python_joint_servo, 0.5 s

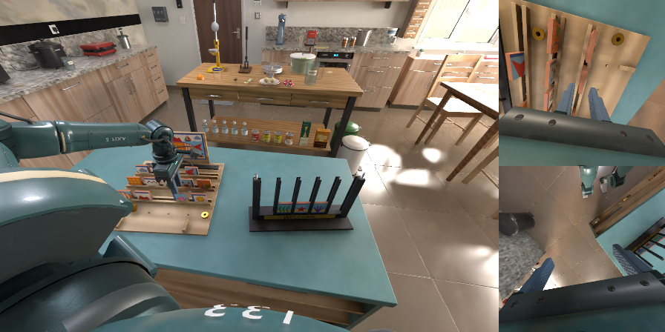R joints 135 60 -99 119 -55 105 -117, 320 -240 418, 0 0 -100, 0 100 0, 110. L joints 84 90 -105 98 -93 69 -50, 346 518 91, -1 0 -100, -86 -52 0, 27. Torso joints 490. Base. Head 34 40. Camera 99 48 577, 63 43 -64, 56 -83 0
right.servo_j([2.360, 1.043, -1.719, 2.083, -0.955, 1.837, -2.047])
right.gripper.move(0.110)
left.servo_j([1.464, 1.573, -1.835, 1.712, -1.628, 1.210, -0.879])
left.gripper.move(0.027)
torso.move(0.490)
base.move(0.000, 0.000, 0.000)
head.move(0.599, 0.700)

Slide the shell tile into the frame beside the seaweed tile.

left.servo_j([1.412, 1.541, -1.865, 1.695, -1.646, 1.122, -0.854])
head.move(0.598, 0.700)
